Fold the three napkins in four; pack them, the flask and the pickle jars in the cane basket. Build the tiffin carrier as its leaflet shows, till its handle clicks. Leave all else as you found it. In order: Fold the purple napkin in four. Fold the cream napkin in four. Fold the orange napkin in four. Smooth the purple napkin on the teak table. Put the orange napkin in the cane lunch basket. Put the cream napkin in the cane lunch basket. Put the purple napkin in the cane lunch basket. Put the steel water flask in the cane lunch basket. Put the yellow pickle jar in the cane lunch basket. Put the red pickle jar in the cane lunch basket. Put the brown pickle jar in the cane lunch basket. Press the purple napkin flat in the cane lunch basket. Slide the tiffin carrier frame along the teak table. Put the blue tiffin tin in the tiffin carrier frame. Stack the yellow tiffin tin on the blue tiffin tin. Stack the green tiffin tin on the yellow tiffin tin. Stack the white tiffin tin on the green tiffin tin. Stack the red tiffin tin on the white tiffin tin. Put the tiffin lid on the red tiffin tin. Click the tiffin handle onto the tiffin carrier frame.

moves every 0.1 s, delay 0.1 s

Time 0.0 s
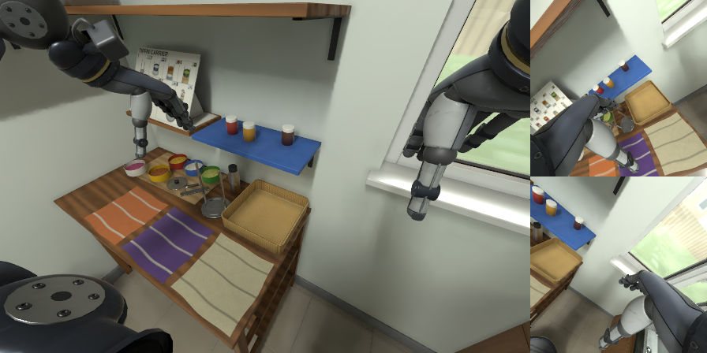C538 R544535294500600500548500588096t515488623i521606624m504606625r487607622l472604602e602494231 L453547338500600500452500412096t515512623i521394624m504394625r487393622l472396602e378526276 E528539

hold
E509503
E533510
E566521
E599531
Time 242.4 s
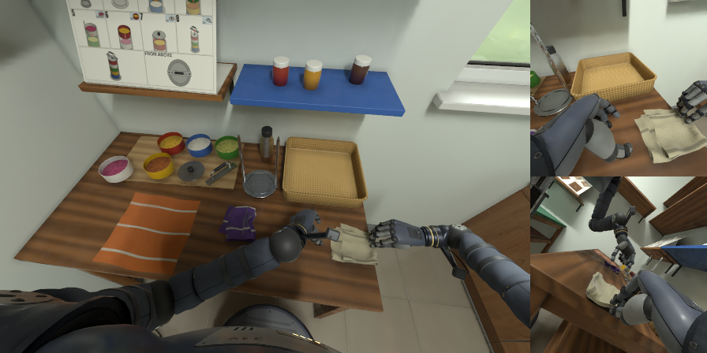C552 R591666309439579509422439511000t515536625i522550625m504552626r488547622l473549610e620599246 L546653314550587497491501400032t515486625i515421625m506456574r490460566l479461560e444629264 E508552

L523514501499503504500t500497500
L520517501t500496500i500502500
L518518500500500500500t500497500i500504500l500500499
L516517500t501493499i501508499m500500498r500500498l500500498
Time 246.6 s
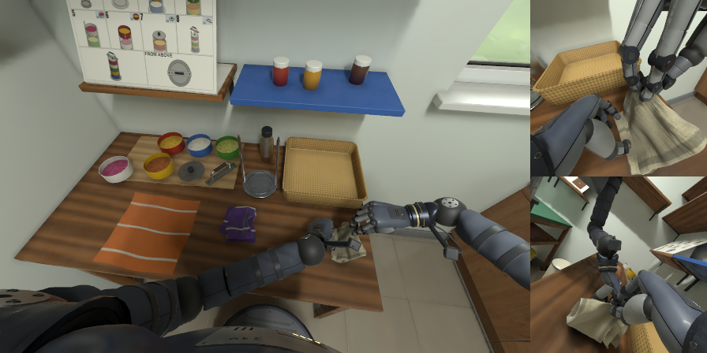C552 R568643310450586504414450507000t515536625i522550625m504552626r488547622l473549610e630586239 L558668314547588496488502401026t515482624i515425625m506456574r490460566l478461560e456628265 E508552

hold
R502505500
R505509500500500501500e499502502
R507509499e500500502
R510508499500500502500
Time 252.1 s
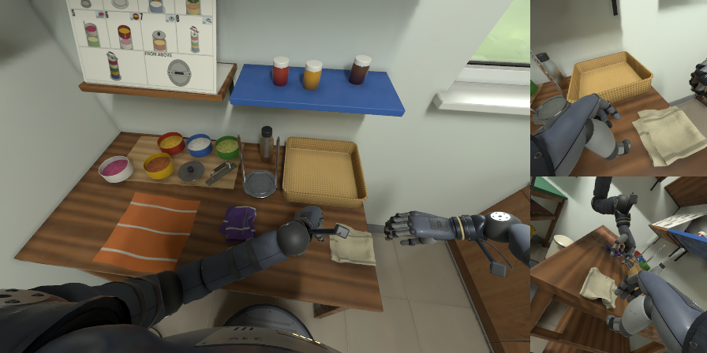C552 R601651307467594509409466524040t515519624i521574625m504574625r487575621l472577609e634578232 L545651315546588496488502401026t515482624i515425625m506456574r490460566l478461560e445628267 E508552

R487489501498506496500r500501500l500501500 L486496502501503502500
R483486501498508495500 L483494502501503503500
R481485501498509495500t500499500i500501500 L482494502500504504500
R481484501498510494500 L481494503500504504500
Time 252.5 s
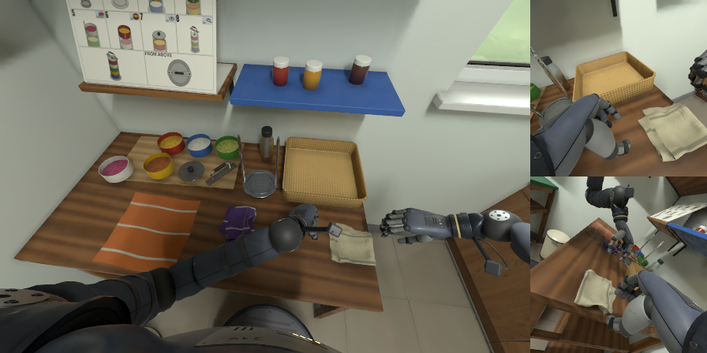C552 R595646308475596509410473535041t515519624i521574625m504575625r487575621l472577609e637572228 L539649316542590495483502401026t515482624i515425625m506456574r490460566l478461560e439627270 E508552

R480484502497510494500i500501500m500501500r500501500l500501500 L481494503501504504500
R479483502497510494500 L479493502501504504500
R478482502497511494500 L478493503501505505500e481493511
R477486502498512495500 L477493503500505505500e480491512
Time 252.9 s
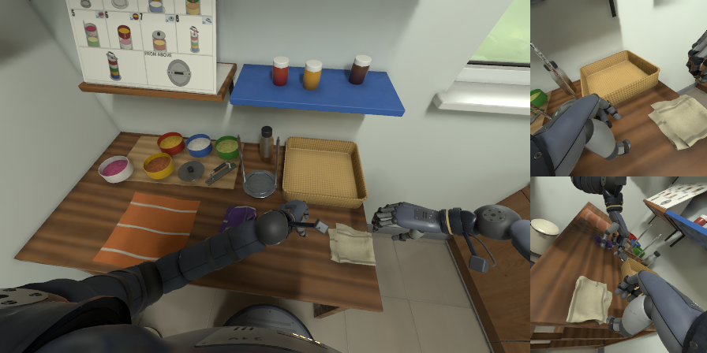C552 R587639308486599508415484550042t515519624i521575625m504576625r487576621l472578610e638565226 L530646317536593494477502403026t515482624i515425625m506456574r490460566l478461560e432624273 E508552

R477492503498513497500 L476493503500505505500e480491510
R478497503498514499500 L476492504501505505500e480491509
R478499504499515500500 L476493503501505505500e479490508
R476501504499516500500 L475493503501505505500
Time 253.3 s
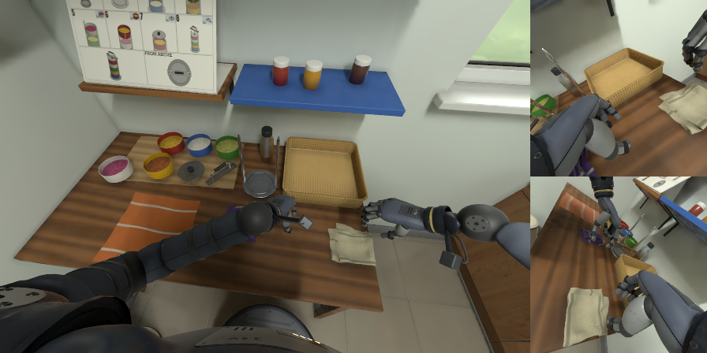C552 R577637310490599508426488566042t515518624i521575625m504576625r487576621l472578610e638565227 L519643319528596492469501405026t515482624i515425625m506456574r490460566l478461560e422620277 E508552

R475501504498516500500 L473494504501506505500
R476500504498516500500 L472497504501506504500
R476501505499516499500 L472499505501506503500
R476501505499517499500e491525513 L472499504502506502500
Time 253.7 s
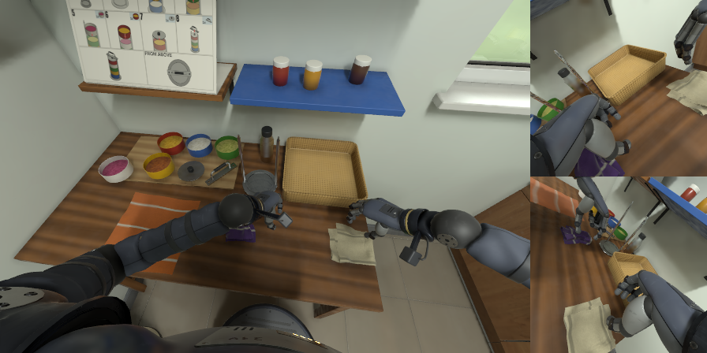C552 R566637311492599507444490582042t515518624i521575625m504576625r487576621l472578610e636572231 L507641320522597492461501408026t515482624i515425625m506456574r490460566l478461560e411615278 E508552

R476500506499517500500 L471498504502506502500
R476500506499517500500 L471499504501507503500
R475501505498517500500 L471499505501507503500
R475501505498517499500 L471499505502506503500
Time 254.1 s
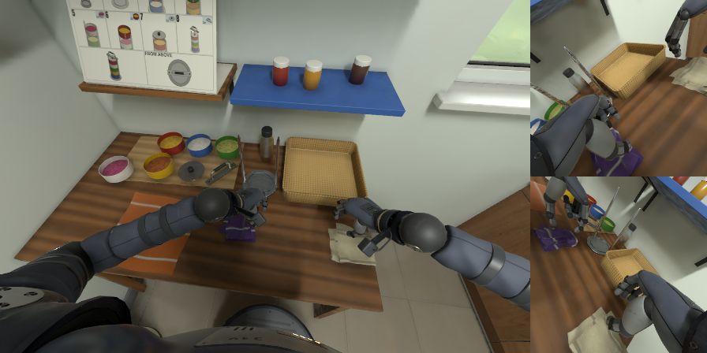C552 R556638314494600507466492594042t515518624i521575625m504576625r487576621l472578610e630586238 L494641322517598492452502412026t515482624i515425625m506456574r490460566l478461560e398607277 E508552

R476501505499516499500 L471499504502506503500
R475501505499516500500 L472499504502506502500
R475501504499516500500 L472499505502506502500
R476501504498516499500 L472499504502506503500
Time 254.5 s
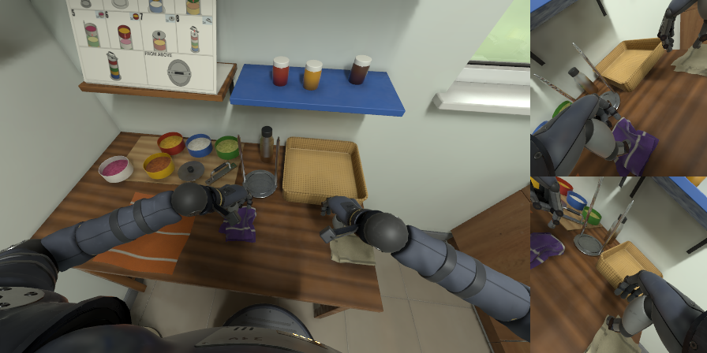C552 R546638316496600506487493599042t515518624i521575625m504576625r487576621l472578610e622598244 L483640324513599494445502417026t515482624i515425625m506456574r490460566l478461560e390600275 E508552

R477501504498516499500 L472499504501506503500
R477501505499515499500 L473499504501506502500
R477501504499515499500e464519521 L473499505502506502500
R478500504498514499500 L474499504502506502500
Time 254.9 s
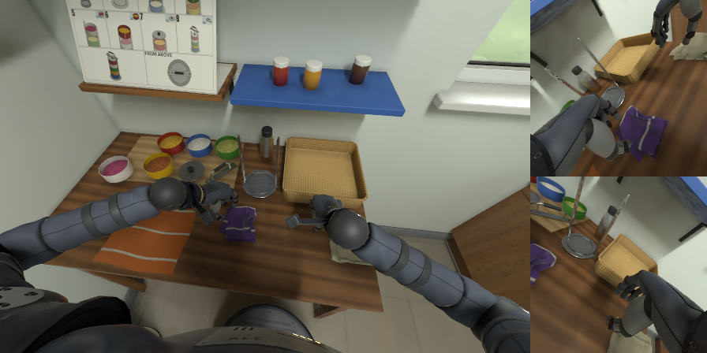C552 R535639318498600504514496599042t515518624i521575625m504576625r487576621l472578610e602612254 L469640326508600496436502423026t515482624i515425625m506456574r490460566l478461560e379587271 E508552

R479500504498514499500 L475499504501505502500
R479501504499514500500 L476499504501505502500
R480501504499513500500 L477499503502505502500
R481501503499512500500 L478499502502505502500
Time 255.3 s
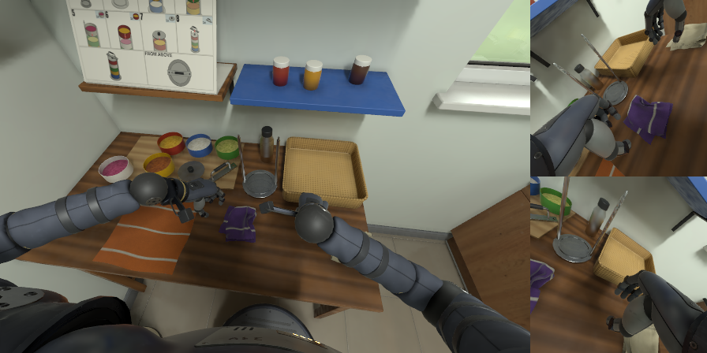C552 R526639319499600502534498594042t515518624i521575625m504576625r487576621l472578610e587618261 L458640328505600498430502428026t515482624i515425625m506456574r490460566l478461560e373578268 E508552

R482500503499512500500 L479500503501505503500
R483500503499511499500 L480499503501504502500
R483500504499510499500 L482499503501504502500
R482499505500509500500e458513490 L483500502501504502500
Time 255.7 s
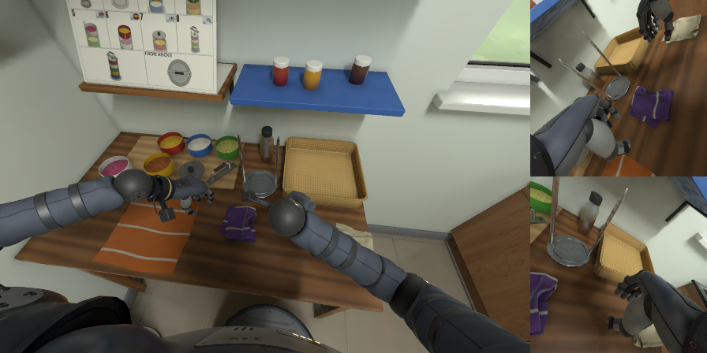C552 R518639321500600501550499587042t515518624i521575625m504576625r487576621l472578610e573620265 L449639329502600500426501433026t515482624i515425625m506456574r490460566l478461560e370571266 E508552

R486500503500509500500e447521471 L485500502501503501500
R494502499499506500500e463515475 L490500501
Re487505490
hold
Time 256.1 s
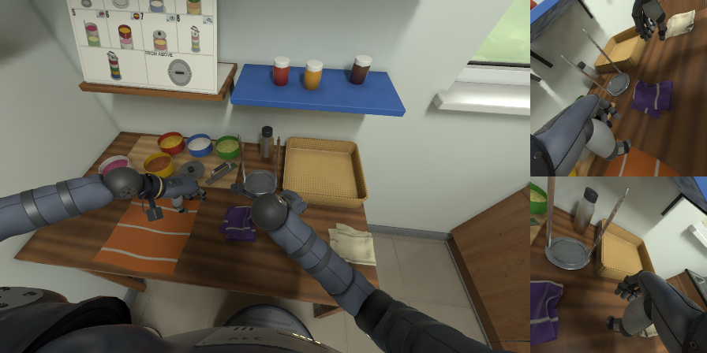C552 R515639322500600500557500582042t515518624i521575625m504576625r487576621l472578610e559626257 L445639330501600500424501435026t515482624i515425625m506456574r490460566l478461560e369568265 E508552

hold
hold
hold
L499499498
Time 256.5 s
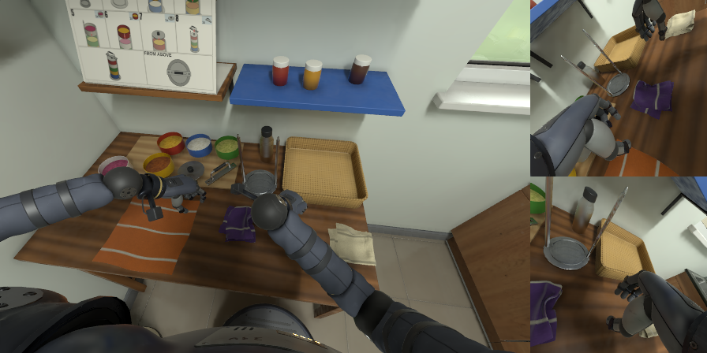C552 R515639322500600500557500582042t515518624i521575625m504576625r487576621l472578610e558626257 L445639330501600500424501435026t515482624i515425625m506456574r490460566l478461560e369568265 E508552

hold
hold
hold
hold
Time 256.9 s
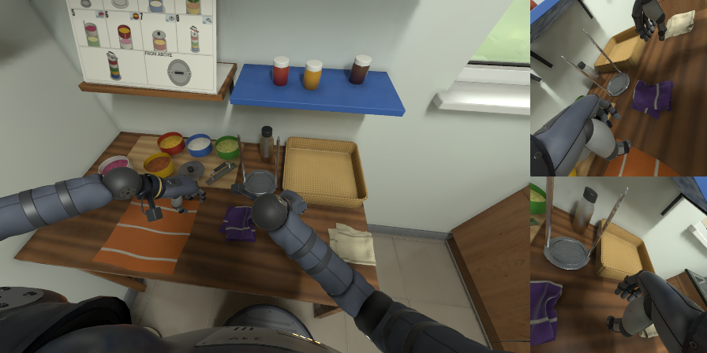C552 R515639322500600500557500582042t515518624i521575625m504576625r487576621l472578610e558626257 L445639330501600500424501435026t515482624i515425625m506456574r490460566l478461560e368567265 E508552

hold
Lt500501500i500498500m500500501
Lt500507501i501492501m499499510r500500503l501500501
Lt500515501i503480501m498487533r499498526l501502514
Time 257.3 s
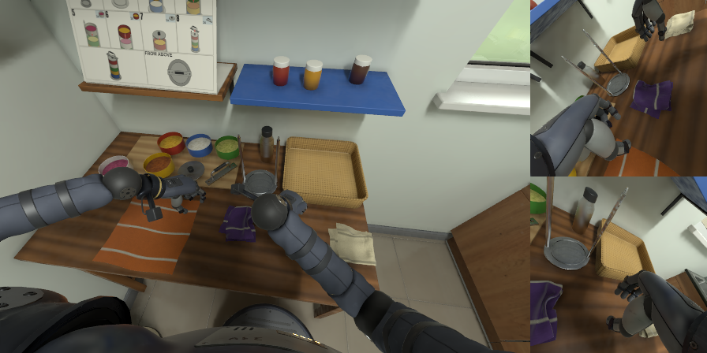C552 R515639322500600500557500582042t515518624i521575625m504576625r487576621l472578610e559626257 L445639330501600500424501435029t515483625i516422626m506457577r490460567l479461560e369567265 E508552

Lt500523500i504477500m498457548r497473551l499490538
Lt501520499i505481499m499443539r496441551l494458547
Lt500514498m499449518r498441530l492438530
L500500500t500509498i502494499m500477504r500457506l494448507
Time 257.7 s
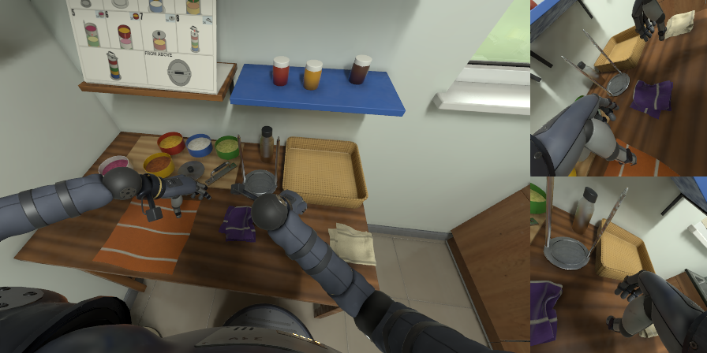C552 R515639322500600500557500582042t515518624i521575625m504576625r487576621l472578610e559626257 L445639330501600500424501435091t515507625i521398625m504404626r487412624l474426610e369567265 E508552

Lm500490499l499475495
Li500498499r500492498l500489495
Ll500493496
B500500503
